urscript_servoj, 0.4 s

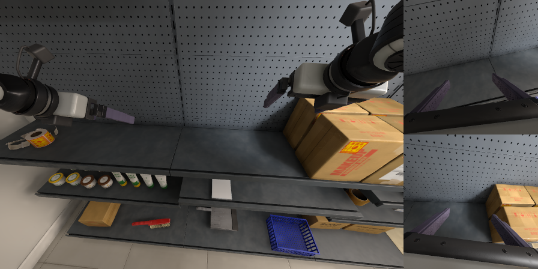R joints 104 52 -76 123 67 -96 -106, 519 -226 1178, 70 -10 -71, -13 -99 0, 128. L joints 38 63 -7 130 63 -94 -145, 493 330 1124, 71 -6 -71, -8 -100 0, 128. Torso joints 393. Base. Head 5 41. Camera 154 7 1370, 75 6 -66, 8 -100 0
servoj([1.8167, 0.9082, -1.3234, 2.1520, 1.1671, -1.6829, -1.8497]) # right
rq_move(1) # right
servoj([0.6603, 1.1074, -0.1265, 2.2676, 1.1015, -1.6386, -2.5276]) # left
rq_move(0) # left
set_torso([0.393])
set_base([0.000, 0.000, 0.0000])
set_head([0.0804, 0.7191])

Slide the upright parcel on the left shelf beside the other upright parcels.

halt
